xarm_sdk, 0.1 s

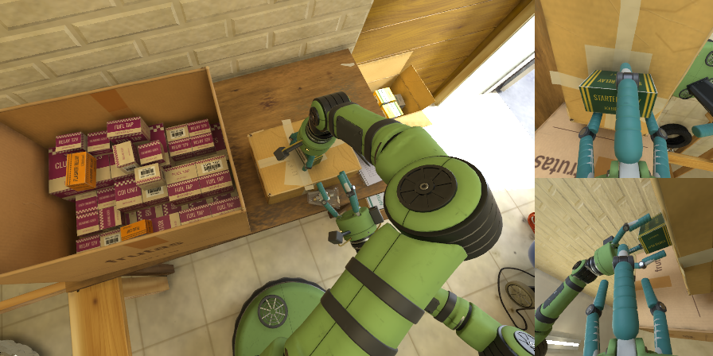R 486 217 179, 58 77 27, 16 22 -96, 65. L 542 312 135, 6 8 -99, -13 -99 -9, 73. Camera 212 285 785, 32 13 -94, 44 -90 3
right.set_servo_cartesian([485.8, 217.0, 178.7, -74.3, 0.0, -37.2])
right.set_gripper_position(541)
left.set_servo_cartesian([542.3, 312.0, 134.6, -174.8, -3.0, -7.6])
left.set_gripper_position(608)

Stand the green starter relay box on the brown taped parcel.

right.set_servo_cartesian([486.3, 217.3, 178.4, -74.3, 0.0, -37.2])
left.set_servo_cartesian([542.5, 312.4, 134.2, -174.9, -2.9, -7.6])
left.set_gripper_position(754)
